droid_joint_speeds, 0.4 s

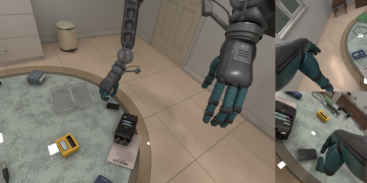R joints -4 77 -61 100 -34 -22 115, 308 -446 34, 1 0 -100, 100 2 1, 4, tips 18 32 107, 19 59 108, 6 44 74, -10 41 66. L joints 103 3 -107 114 70 -97 138, 384 -59 379, 0 -1 -100, -89 -45 0, 96, tips 15 12 123, 21 -106 124, 4 -106 125, -13 -107 122. Torso joints 506. Camera 720 -44 620, -64 -39 -67, -63 76 16

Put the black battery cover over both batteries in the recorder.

[0.00, -0.04, 0.03, -0.07, -0.25, 0.25, -0.07, 0.70, -0.005, -0.013, 0.002, -0.002, 0.013, 0.000, 0.000, 0.000, 0.000, 0.000, 0.000, 0.000, 0.00, 0.00, 0.00, 0.00, 0.00, 0.00, 0.00, 0.00, 0.000, 0.000, 0.000, 0.000, 0.000, 0.000, 0.000, 0.000, 0.000, 0.000, 0.000, 0.000, 0.000]
